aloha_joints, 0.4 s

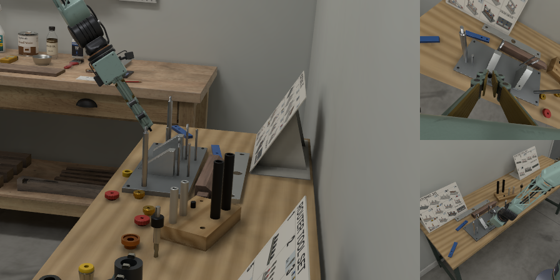R joints -11 21 128 -88 19 100, 754 28 981, 54 -23 -81, -15 -97 18, 12. Torso joints 13. Camera 386 -1909 1558, 28 91 -30, 96 -27 6
[-0.195, 0.359, 2.237, -1.540, 0.340, 1.741, 0.07, 0.013]

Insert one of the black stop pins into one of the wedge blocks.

[-0.191, 0.419, 2.259, -1.812, 0.359, 2.023, 0.00, 0.013]
